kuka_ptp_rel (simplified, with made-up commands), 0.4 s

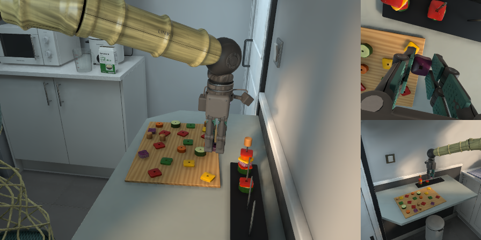R joints 124 40 35 75 -54 -71 39, 873 -449 146, -1 1 -100, -42 -91 -1, 28. Torso joints 685. Camera 637 -1072 525, 20 88 -43, 98 -22 1

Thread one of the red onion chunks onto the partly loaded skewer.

PTP_REL {A1 -9.49, A2 -5.45, A3 4.49, A4 -21.53, A5 3.49, A6 -6.16, A7 -13.48}
GRIP(25.9)
SET_torso({t1 0.9})
